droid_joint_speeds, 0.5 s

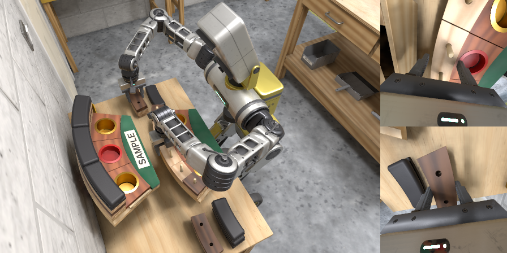R joints 118 68 -116 117 -81 86 -44, 382 -299 60, 0 0 -100, 100 1 0, 54. L joints 115 24 -104 111 -69 79 -8, 362 44 95, 0 0 -100, -100 0 0, 69. Torso joints 280. Base. Camera 527 607 1052, -25 -53 -81, -90 43 0

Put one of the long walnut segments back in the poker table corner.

[0.23, -0.16, 0.13, -0.04, 0.28, 0.22, 0.14, 0.60, 0.22, 0.35, 0.18, 0.00, 0.24, 0.36, -0.25, 0.38, 0.001, 0.000, 0.000, 0.000]
